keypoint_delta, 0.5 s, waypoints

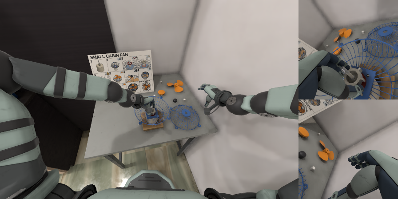R 288 390 363, 7 92 39, -15 -37 92, 81, tips 13 -10 103, 18 89 104, 3 90 105, -11 90 102. L 14 446 315, 28 95 -13, -42 0 -91, 23, tips 13 -14 104, 12 -64 105, 5 -36 62, -8 -34 55. Base. Camera 559, 0 75 66, 100 0 0

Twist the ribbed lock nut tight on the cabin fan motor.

R500500500 L536500519405500498455499416t500500500i500500500m500500499r500500500 B500500500
